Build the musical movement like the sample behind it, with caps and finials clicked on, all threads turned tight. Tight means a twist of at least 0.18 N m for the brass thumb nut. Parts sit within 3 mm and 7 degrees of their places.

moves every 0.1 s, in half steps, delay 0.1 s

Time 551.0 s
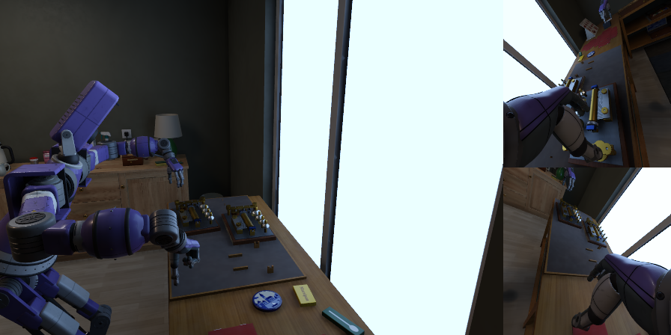C515 R448636453500600500532500595047t515504624i515589626m507543574r490540566e371588417 L395637663500600500427500568070t515496625i524411625m506411626r490460566e311589659

done
